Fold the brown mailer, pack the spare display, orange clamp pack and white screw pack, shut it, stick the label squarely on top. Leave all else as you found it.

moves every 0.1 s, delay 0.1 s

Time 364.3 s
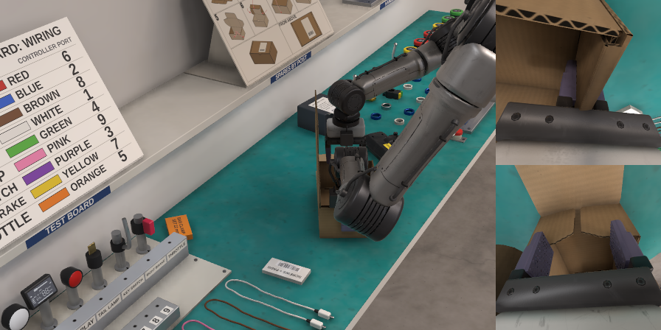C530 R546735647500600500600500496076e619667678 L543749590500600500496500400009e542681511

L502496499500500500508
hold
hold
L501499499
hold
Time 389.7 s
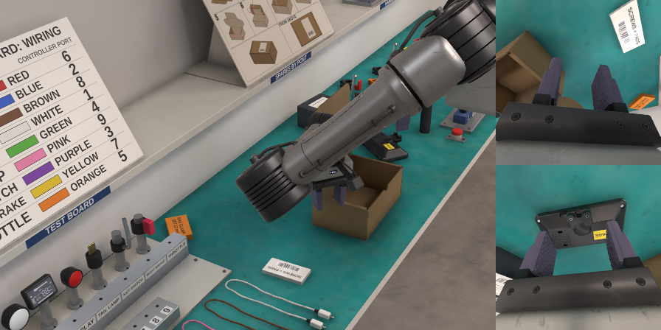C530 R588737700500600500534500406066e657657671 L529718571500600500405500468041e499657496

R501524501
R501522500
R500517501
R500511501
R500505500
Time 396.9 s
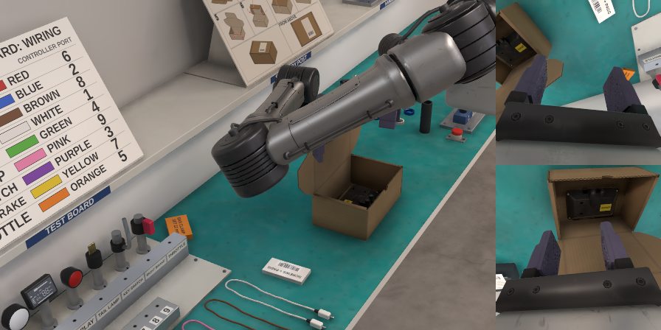C530 R572698633492599485468483407054e653670659 L512689572500600500405500469078e489641493

R519450530505490498500e508445545 L482470501500501500500
R519450530505490498500e510443538 L483471500
R519451529505490498500e513447530 L483471500
R519451529505490498500e515452521 L482470501e493480501
R518452527504490498500e516450517 L483471501
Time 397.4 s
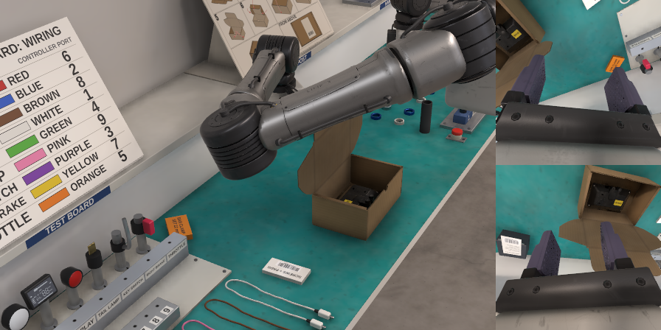C530 R584669651498600495488495401054e660637682 L501671572500600500405500470078e485630492

R515461523503492498500e515455512 L486476501
R511473517503495499500e511470506 L490484501
R506486508 L495492500
L498497499
R500500500
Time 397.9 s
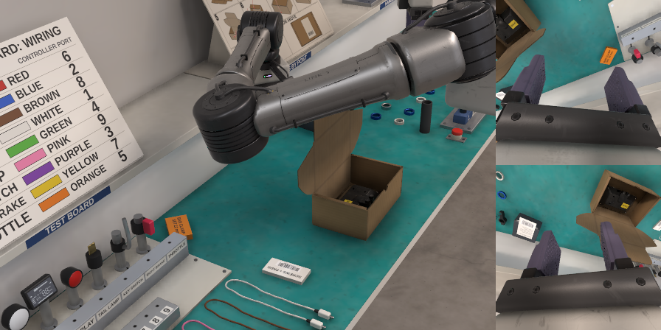C530 R589653660500600500498500400054e666622686 L496662573500600500405500470078e483625492

hold
L500501500
R500502500 L500503500
R500506500e499507500 L500507500e500506501
R500511500e499513500 L501511500e499511501
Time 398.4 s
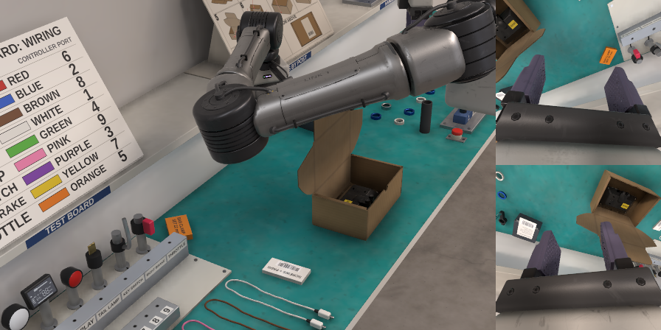C530 R589654660500600500498500400054e666623686 L495662573500600500405500470078e483625492

R500515500e499516500 L501514500e500515501
R500518500e500517500 L500518500e500518500
R500522500e500521500 L500523500e500522500
R501526500e501523500 L500526500e501524500
R500526500e501523499 L500525500e501524500
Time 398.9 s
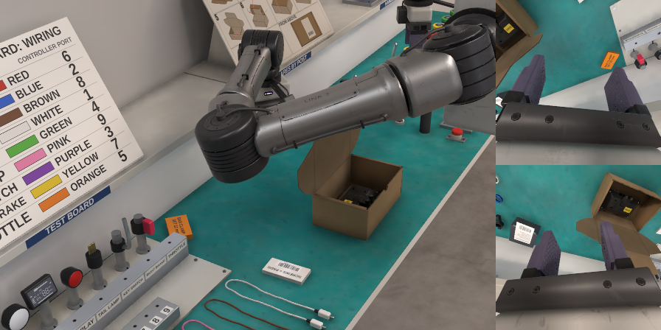C530 R589666660500600500498500400054e666634686 L496674573500600500405500470078e483637492

R500523500e500521500 L500522500e501521500
R500520500e499520500 L500520500e500520500
R500520500e499521500 L500520500e500521500
R500520500e499521500 L500521500e500521500
R500522500e500521500 L500522500e500521500
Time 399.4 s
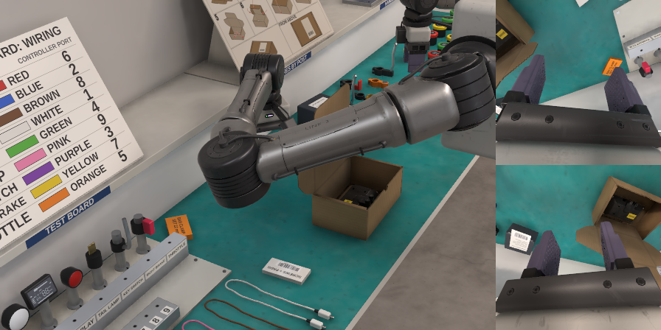C530 R589676660500600500498500400054e666644686 L496685573500600500405500470078e483646492

R500522500e500521500 L500522500e500521500
R500520500e499521500 L500520500e500521500
R500521500e499522500 L500521500e500521500
R500522500e500522500 L500522500e500522500
R500522500e500522500 L500522500e500522500
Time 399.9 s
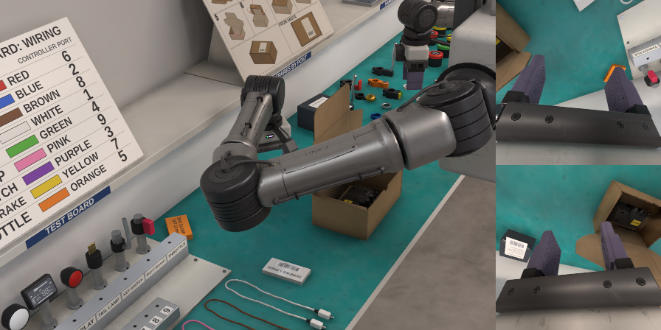C530 R589688660500600500498500400054e666655686 L496697573500600500405500470078e483658492

R500520500e499521500 L500520500e500522500
R500521500e499521500 L500520500e500521500
R500522500e500522500 L500521500e500521500
R500521500e500522500 L500522500e500521500
R500522500e500521500 L500523500e500522500
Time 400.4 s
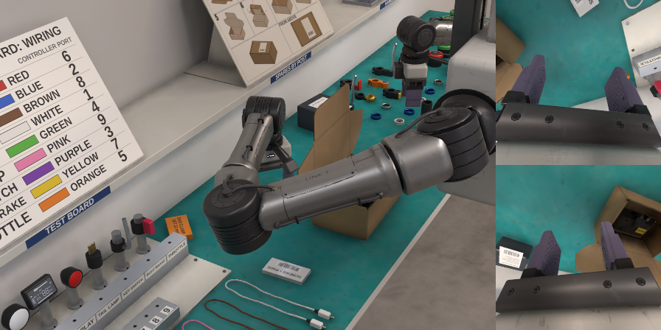C530 R589701660500600500498500400054e666670686 L496710573500600500405500470078e483672492

R500523500e500522500 L500523500e500522500
R500522500e500522500 L500522500e500522500
R500520500e499521500 L500520500e500521500
R500520500e499521500 L500520500e500521501
R500521500e500522500 L500521500e500522501
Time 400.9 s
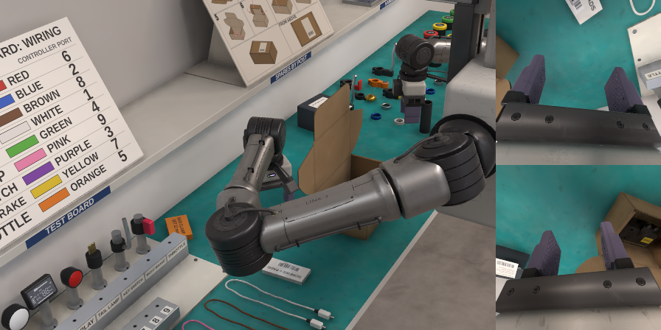C530 R589713660500600500498500400054e666681686 L496722573500600500405500470078e483684492

R500521500e499522500 L500520500e500522501
R500518500e499521501 L500518500e499520501
R500513500e499517501 L500513500e499516501
R500508500e499511500 L500509500e500510500
R500504500
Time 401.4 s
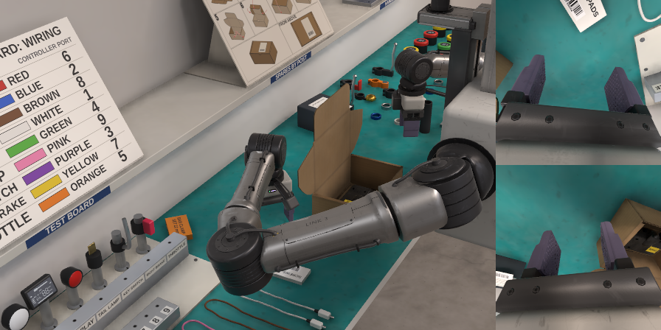C530 R589721660500600500498500400054e665690686 L496730573500600500405500470078e483693492

hold
hold
hold
L478508506
L457514513
L450514519500499500500
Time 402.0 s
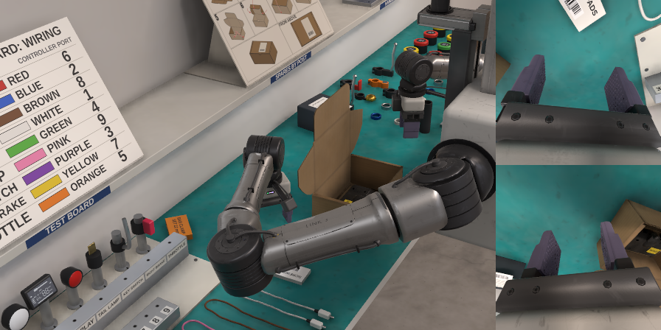C530 R590722660500600500498500400054e665691686 L492732574500600500405500470078e483694493

L450512523
L452511525
L453510527
L453510528
L453509528
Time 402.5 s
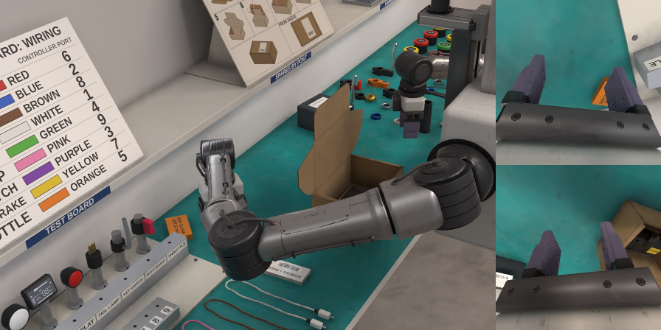C530 R589722660500600500498500400054e665691686 L466738586501600500405501469078e483694506

L454509527
L457508526
L464507522
L472505517
L483503509
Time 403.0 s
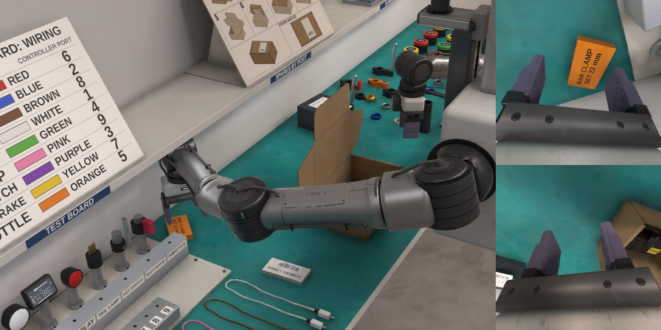C530 R589722660500600500498500400054e665691686 L443743600501600500405501469078e487691532

L494501503
hold
hold
L498508501500502501500
L498516502500505501500
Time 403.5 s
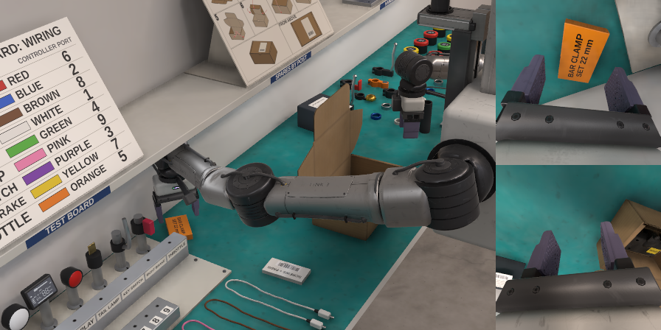C530 R589722660500600500498500400054e665691686 L438744602500600500405500470078e490690540

L499520502500504500500
L500519500
L500514500
L499509500
hold
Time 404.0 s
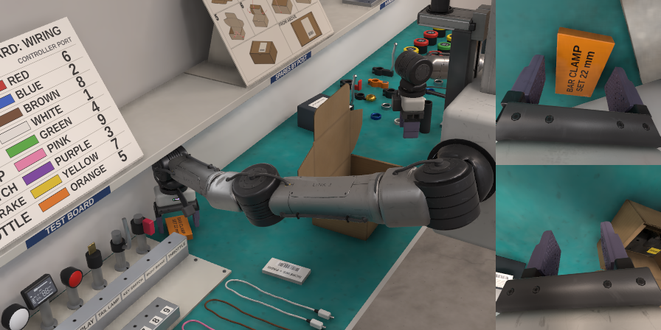C530 R589722660500600500498500400054e665691686 L438753602500600500404500474078e493693544

L500501500
hold
L500500499500500500471
hold
hold
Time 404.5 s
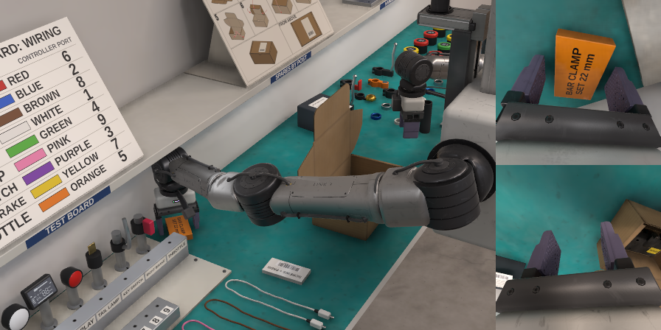C530 R589722660500600500498500400054e665691686 L438754602500600500404500474078e493693544

hold
hold
hold
hold
hold
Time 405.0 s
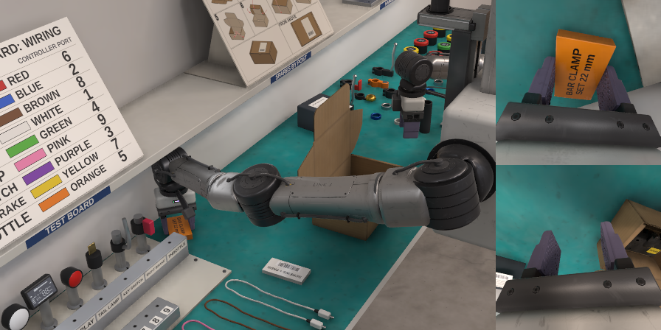C530 R589722660500600500498500400054e665691686 L438754602500600500403500474054e493693544

hold
L500500500500500500494
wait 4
L506484498500501500500
L512467494e480491463
L520467488500502500500
L532480482500504499500
L542490479500505499500
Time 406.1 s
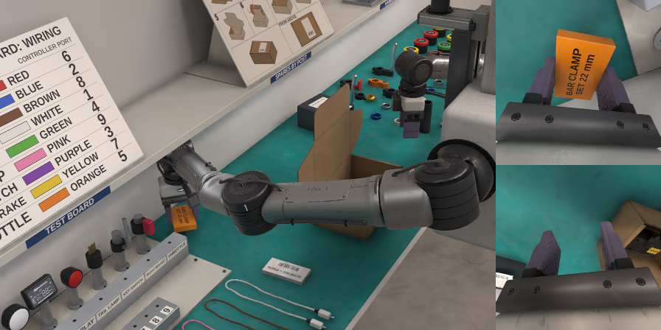C530 R589722660500600500498500400054e666691686 L443743600499600500403499476054e487691531

L549492476500505499500
L552491474500506499500e494503456
L553490473500506499500
L553490473499506499500
L554491473499507499500
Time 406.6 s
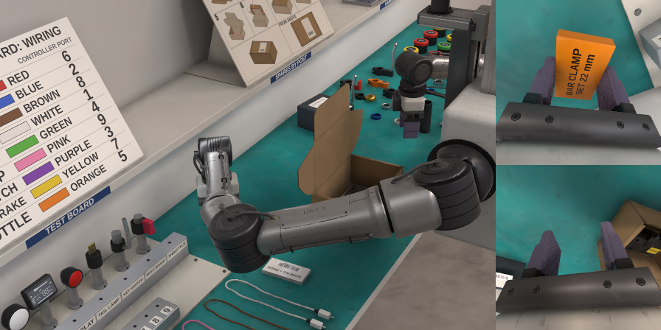C530 R589722660500600500498500400054e665691686 L468738587499600501401499486054e483693506

L554491474500507499500
L554490476500507499500
L555488479501509498500e501499485
L556485485502512498500e500498493
L557483492504515499500e499499502
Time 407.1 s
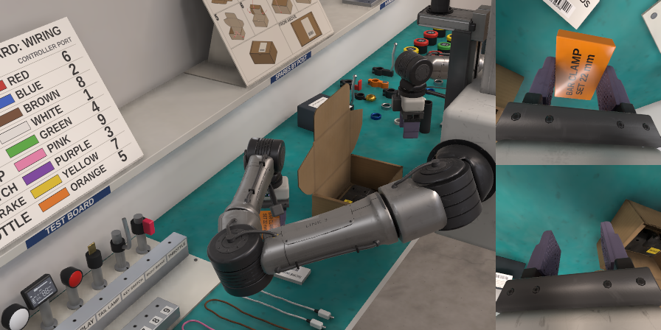C530 R589722660500600500498500400054e665691686 L498732574499600501400499500054e483695493

L557481500506518498500
L556480505507519498500
L546483506506517498500
L533488505504513499500
L517494503502507499500
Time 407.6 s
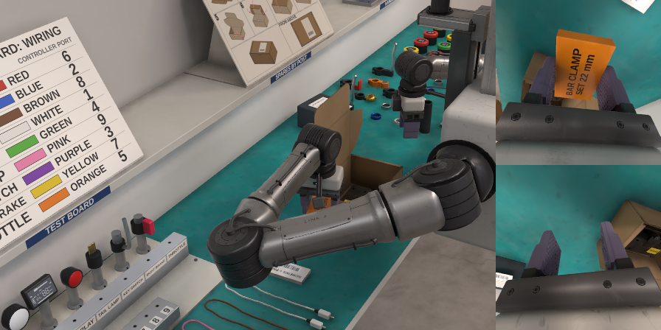C530 R590722660500600500498500400054e665692686 L526723573503599511405500530054e483694500

L506498501501502499500
hold
hold
hold
hold
R500501500e501497500 Le500498499
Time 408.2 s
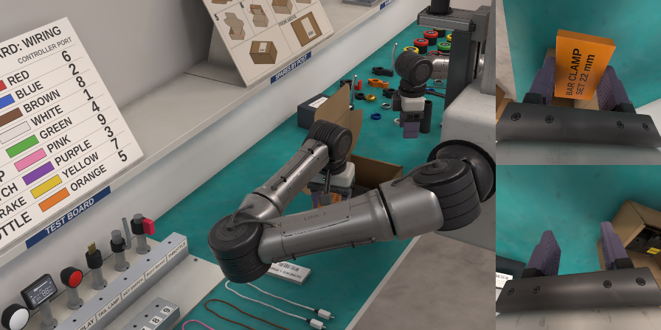C530 R589722660500600500498500400054e665692686 L531721574505599513407500536054e483695503

Re501496499
hold
Re501494499 Le501497498
Re502492499 Le502496497
Re502491498 Le502495497
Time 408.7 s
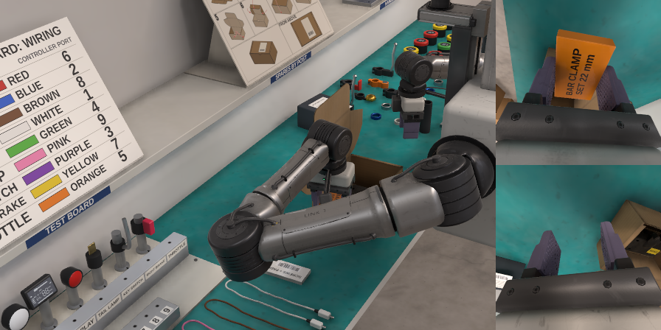C530 R589722660500600500498500400054e666690685 L531721574505599513407500536054e483693502

Re502491498 L500501500e502495497
Re502490498 Le503494496
Re502489498 Le503494496
Re502489498 Le503493496
Re502488498 Le503492496
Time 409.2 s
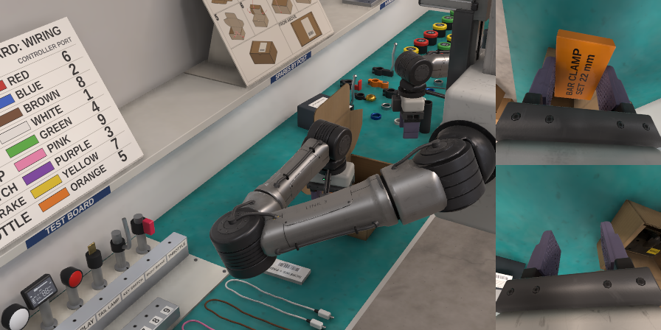C530 R589722660500600500498500400054e667683684 L531721574505599513407500536054e485689500

Re502487498 L500500500e504491496
R500501500e501487497 Le504491495
Re501487497 Le505490495
Re501487497 Le505489495
Re501487497 Le505489496
